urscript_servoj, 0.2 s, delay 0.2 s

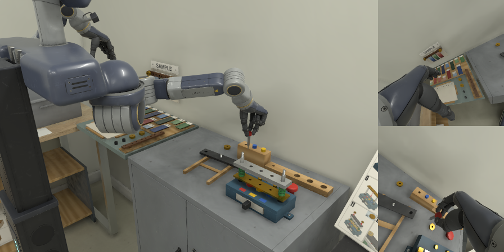R joints -42 83 83 94 -53 -75 -54, 575 -222 1087, 1 0 -100, 100 2 1, 9, tips 16 35 125, 24 60 125, 6 58 126, -10 43 56, -22 41 51. L joints 88 98 -31 118 98 -112 48, 322 331 1303, 0 -1 -100, -97 -26 0, 96, tips 15 12 123, 21 -106 124, 4 -106 125, -13 -107 122, -28 -104 102. Torso joints 673. Base. Camera -254 -840 1555, 60 69 -40, 75 -67 -2
servoj([-0.7339, 1.4438, 1.4487, 1.6445, -0.9293, -1.3028, -0.9500]) # right
rq_move(231) # right
set_thumb([0.016, 0.035, 0.125]) # right
set_index([0.024, 0.060, 0.125]) # right
set_middle([0.006, 0.058, 0.126]) # right
set_ring([-0.010, 0.043, 0.056]) # right
set_little([-0.022, 0.041, 0.051]) # right
servoj([1.5289, 1.7118, -0.5467, 2.0661, 1.7171, -1.9620, 0.8445]) # left
rq_move(0) # left
set_thumb([0.015, 0.012, 0.123]) # left
set_index([0.021, -0.106, 0.124]) # left
set_middle([0.004, -0.106, 0.125]) # left
set_ring([-0.013, -0.107, 0.122]) # left
set_little([-0.028, -0.104, 0.102]) # left
set_torso([0.673])
set_base([0.000, 0.000, 0.0000])

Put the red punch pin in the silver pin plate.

servoj([-0.6332, 1.4803, 1.4413, 1.8726, -0.9131, -1.5022, -1.2228]) # right
rq_move(255) # right
set_thumb([0.017, 0.053, 0.119]) # right
set_index([0.023, 0.053, 0.122]) # right
set_middle([0.006, 0.050, 0.122]) # right
set_ring([-0.010, 0.043, 0.055]) # right
set_little([-0.021, 0.041, 0.051]) # right
servoj([1.5274, 1.7188, -0.5429, 2.0575, 1.7201, -1.9645, 0.8429]) # left
set_torso([0.670])
set_base([0.000, 0.000, 0.0002])
